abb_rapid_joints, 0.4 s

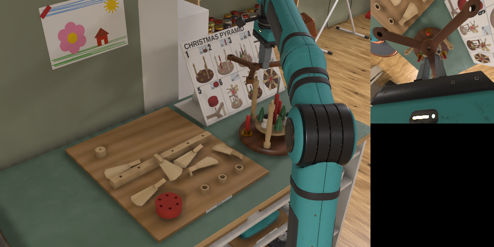R joints 57 8 74 1 98 77, 420 -557 270, 1 1 -100, 72 -69 0, 15. Camera -6 620 848, 43 -72 -55, -86 -52 0
MoveAbsJ [57.5,7.6,74.2,0.8,98.1,76.6], vmax, fine, tool0;
g_MoveTo 14.8;

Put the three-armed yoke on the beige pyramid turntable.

MoveAbsJ [64.4,7.7,74.2,0.5,98.0,75.2], vmax, fine, tool0;
g_MoveTo 0.1;
